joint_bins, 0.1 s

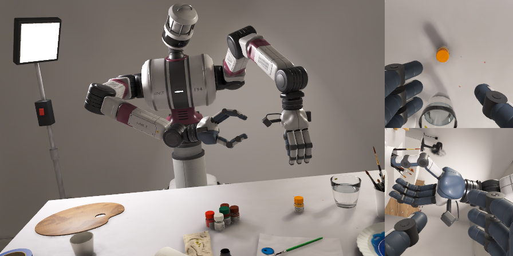R joints 105 10 63 87 -79 33 -26, 627 210 272, 32 94 12, -36 1 93, 45, tips 0 -34 145, 23 29 146, 0 29 146, -23 29 146. L joints 133 2 -21 59 19 -64 -15, 696 359 182, 0 0 -100, -100 -10 0, 58, tips 0 38 145, 23 -37 146, 0 -37 146, -23 -37 146. Torso joints 152. Camera 1786 92 550, -97 -3 -22, -1 99 -10

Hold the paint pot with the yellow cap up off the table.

122 125 130 122 120 142 130 85 128 125 129 128 131 128 128 131 128 128 131 128 119 129 131 119 125 130 118 124 128 128 128 128 128 128 128 128 128 128 128 128 128
